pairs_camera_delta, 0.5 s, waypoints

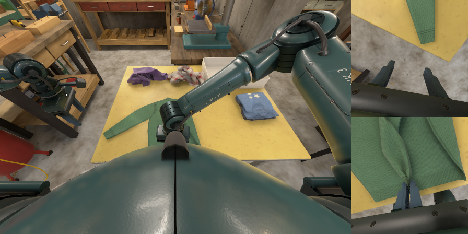R -8 116 495, 0 58 81, 100 4 -3, 5. L -386 -4 479, 0 58 81, 24 79 -57, 65. Base. Head 0 54. Camera 1324, 0 -58 -81

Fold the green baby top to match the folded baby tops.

R: position x=+21 y=+12 z=+5 rotation rx=+0.0 ry=-2.4 rz=-2.9 grip=-1 | L: position x=+0 y=+0 z=+0 | base forward=+0 left=+0 turn_left=+0.0 | head pan=+0.0 tilt=-0.1
